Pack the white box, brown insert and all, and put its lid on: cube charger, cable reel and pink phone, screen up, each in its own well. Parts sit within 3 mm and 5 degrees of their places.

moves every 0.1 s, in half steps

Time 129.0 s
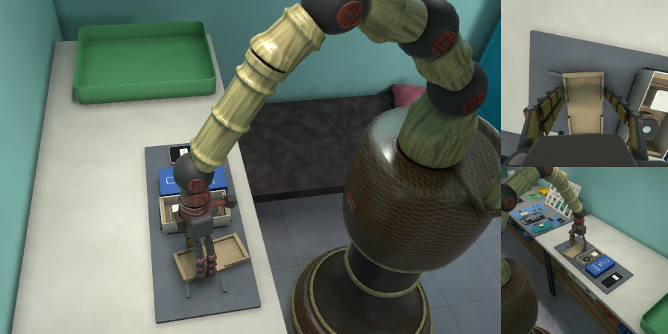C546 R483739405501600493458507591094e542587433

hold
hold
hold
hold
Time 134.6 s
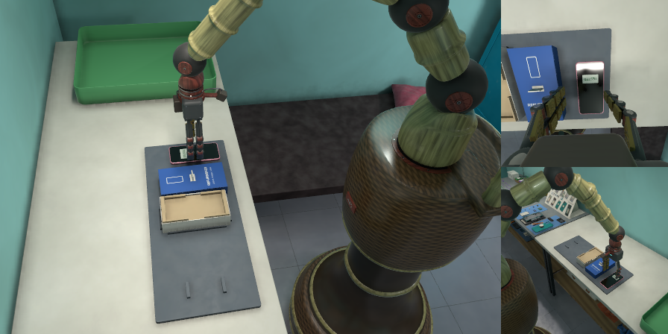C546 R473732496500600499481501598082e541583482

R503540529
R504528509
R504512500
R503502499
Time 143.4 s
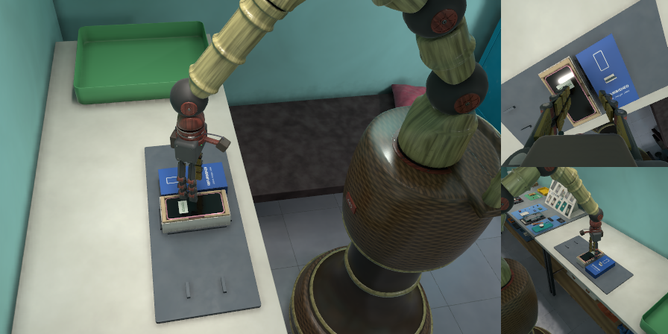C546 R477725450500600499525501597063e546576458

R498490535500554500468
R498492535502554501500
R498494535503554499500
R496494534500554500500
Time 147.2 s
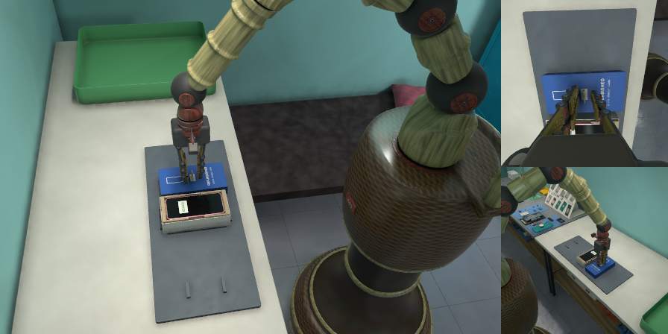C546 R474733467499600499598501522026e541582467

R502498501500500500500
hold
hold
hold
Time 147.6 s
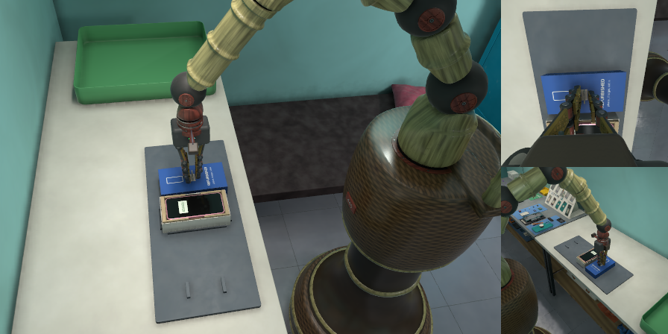C546 R474733467500600499598500522011e541582467

R503496499
hold
hold
hold
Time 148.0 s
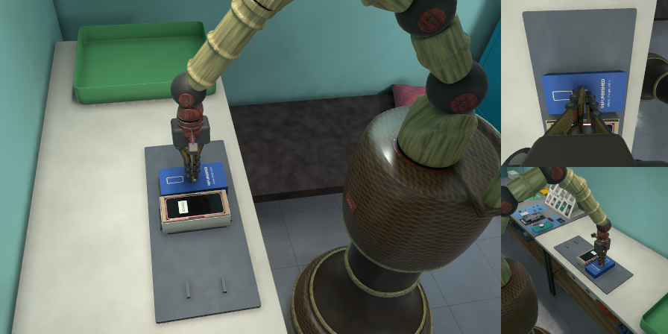C546 R474733467500600499598500522002e541582467

hold
hold
R503480499
R501458498
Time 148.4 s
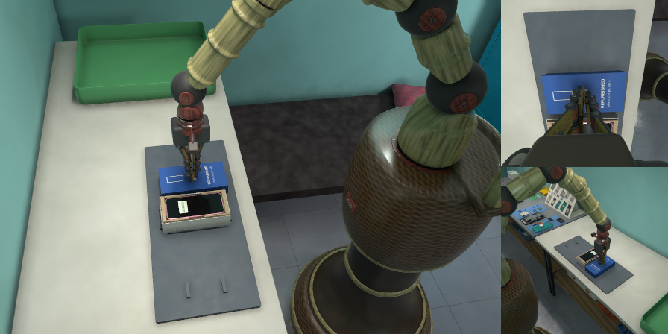C546 R474731467500600499598500522002e542581467

R502428492
R505406482
R506396462
R510404442
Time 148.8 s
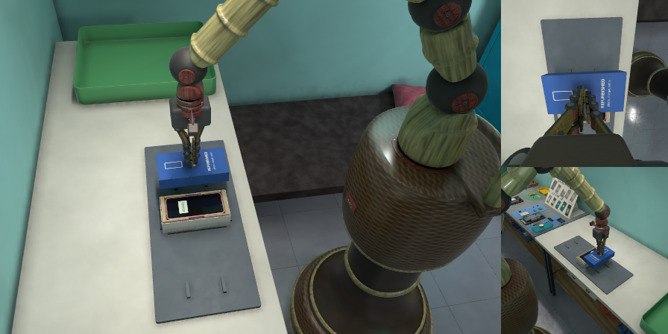C546 R475714463499600499598501522002e550571464

R511436418501502498500
R514474404
R513524414
R509560439498502499500
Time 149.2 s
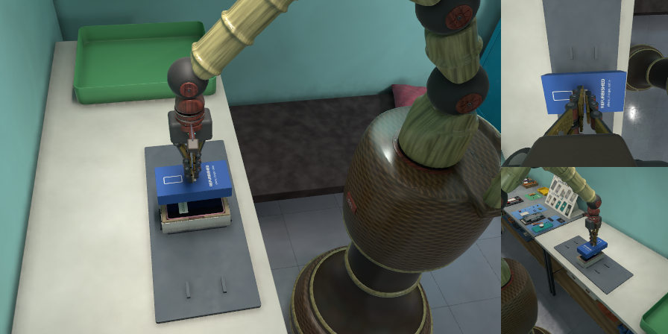C546 R478710443500600501598500521002e554568455

R508568471497502501500
R504552493
R504530502
R504516502
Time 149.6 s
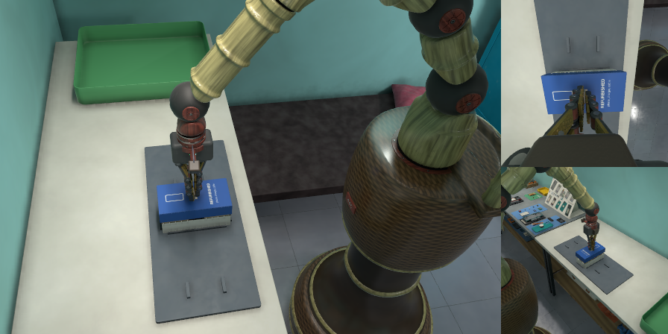C546 R478720441500600500598500520002e549574453

hold
hold
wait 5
R503498504
hold
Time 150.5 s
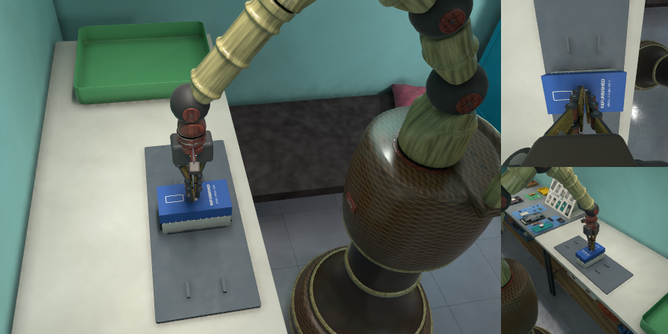C546 R478721441499600500598501520002e549574453

hold
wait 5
R501502503
R501506503
R502508501
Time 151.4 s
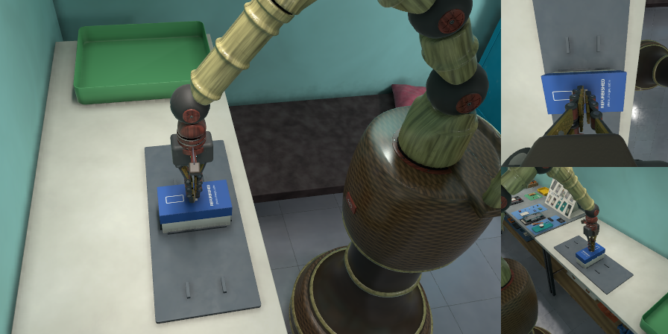C546 R478722441500600500598500520002e548575453

R502508501
R504508502
R504508502
R502508501
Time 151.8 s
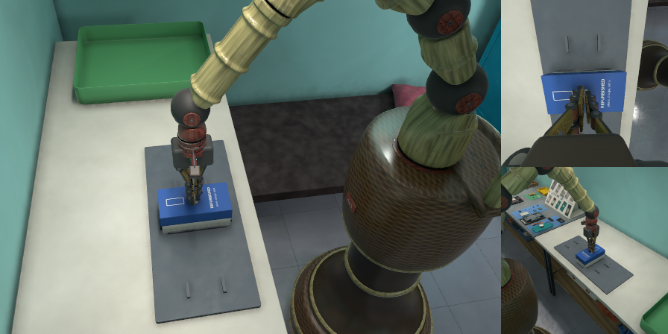C546 R478725441500600500598500520002e547576452

R502508501
R502508501
R502508501
R502508501
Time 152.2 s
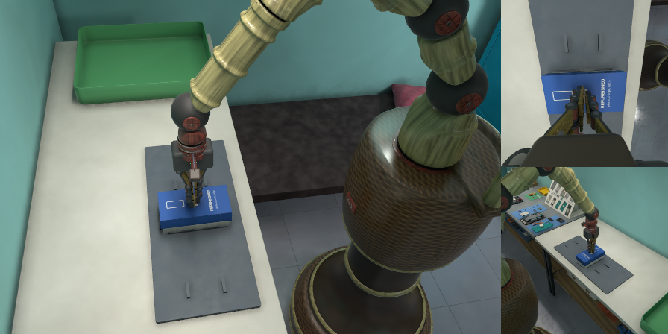C546 R478727441500600500598500520002e546578452

R502508501
R502508501
R501504503500500500500
R501502503500500500516
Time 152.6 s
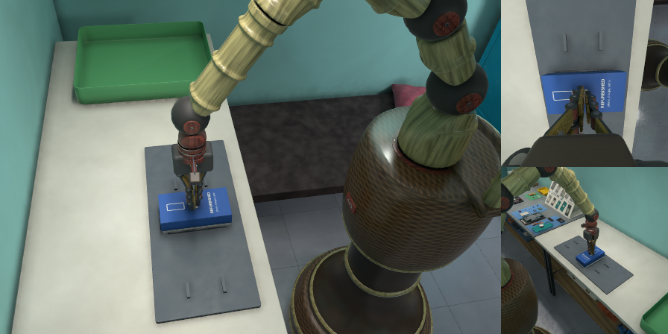C546 R478729441500600500598500520002e545579452

hold
hold
hold
hold
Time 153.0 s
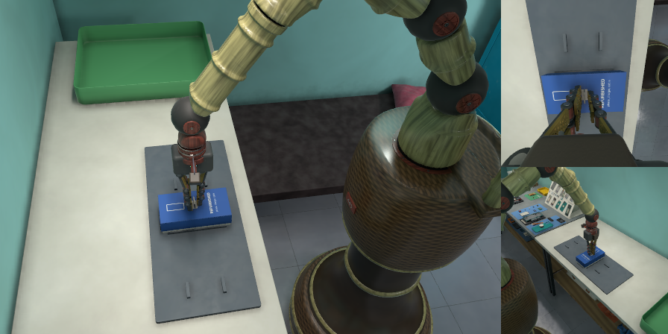C546 R478730441500600500598500520013e544580452

hold
hold
hold
R502482501500500500540
R504460502500500500540
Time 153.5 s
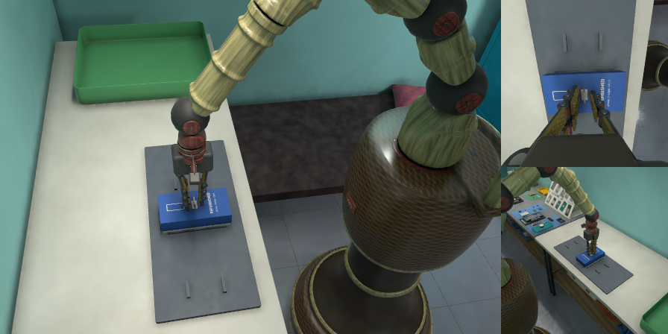C546 R478729441500600500598500520022e545579452

R506428501500500500540
R513404502500500500540
R524398506500500500540
R535406507500500500540
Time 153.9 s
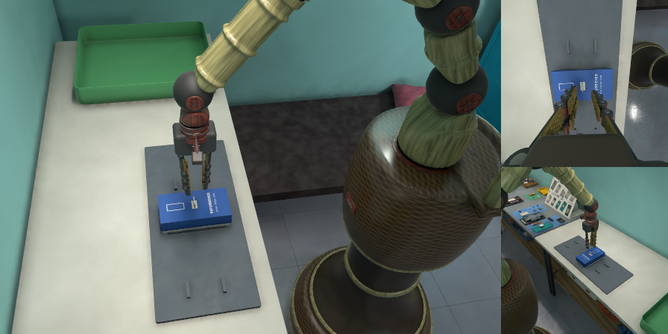C546 R481711442499600500598501520034e555568454

R538430506501500498540
R533454506501500498540
R522476505499500497540
R514486503499500497540
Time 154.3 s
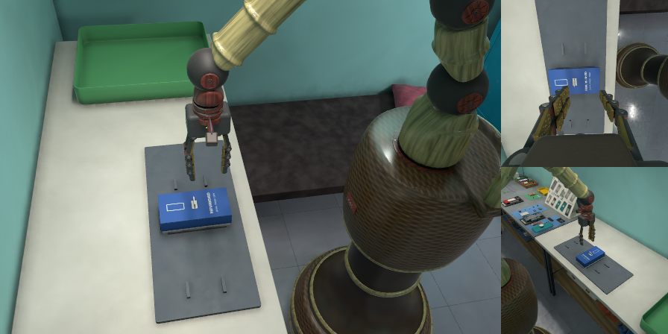C546 R487700443499600500598501520069e564561455

R507492504500500500540
R504494502500500500540
R504496502500500500540
R504498502500500500536
